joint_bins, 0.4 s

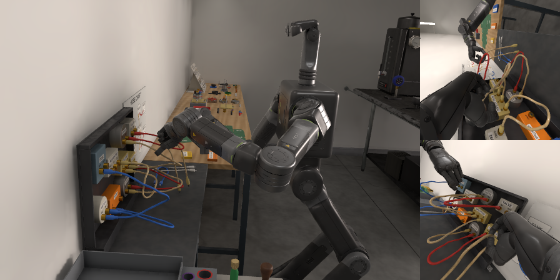R joints 25 7 -13 109 -135 63 170, 519 -21 1029, 31 53 -79, 68 46 57, 0, tips 16 40 104, 19 50 108, 7 45 63, -10 43 56, -22 42 51. L joints 61 62 -51 105 100 -52 -84, 520 219 1083, 71 -13 -69, 17 98 0, 13, tips 18 -27 106, 17 -67 107, 6 -43 75, -10 -41 66, -22 -39 59. Torso joints 347. Base. Camera 317 1442 1513, 2 -96 -29, -100 -4 4

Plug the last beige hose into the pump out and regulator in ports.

78 142 135 169 134 119 123 0 128 131 126 128 125 126 128 128 128 128 128 128 128 128 128 128 128 128 127 128 128 127 34 128 128 128 128 128 128 128 128 128 128 128 128 128 128 128 128 128 128 128
